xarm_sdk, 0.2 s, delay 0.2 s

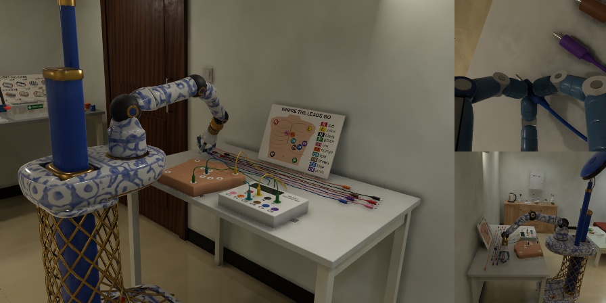R 651 234 32, 1 57 -82, 0 -82 -57, 10, tips 0 -12 131, 12 5 133, -12 6 132. Base. Camera -713 -1258 614, 69 66 -28, 70 -72 3
arm.set_servo_cartesian([650.6, 234.5, 31.5, -145.1, -0.5, -0.5])
arm.set_gripper_position(57)
arm.move_thumb(0.0, -12.0, 130.7)
arm.move_index(11.7, 5.1, 132.5)
arm.move_middle(-12.5, 5.5, 132.5)
base.move(0.0, 0.0, 0.0)

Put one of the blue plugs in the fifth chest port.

arm.set_servo_cartesian([648.6, 231.9, 48.1, -145.1, -0.3, -0.4])
arm.set_gripper_position(0)
arm.move_thumb(0.0, -12.2, 131.8)
arm.move_index(6.8, 3.7, 129.8)
arm.move_middle(-8.2, 4.8, 130.0)
